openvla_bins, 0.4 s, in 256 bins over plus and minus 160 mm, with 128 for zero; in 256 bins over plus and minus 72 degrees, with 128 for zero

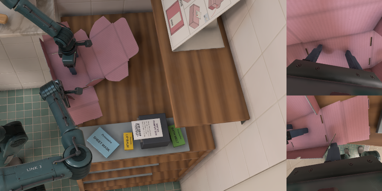R -319 12 1438, 2 13 99, 36 93 -13, 0. L -299 -139 1546, 3 41 91, -1 91 -41, 76. Base. Camera 2156, 11 -40 -91

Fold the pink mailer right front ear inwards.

128 95 143 144 107 135 0 128 128 128 128 128 128 177 128 128 128
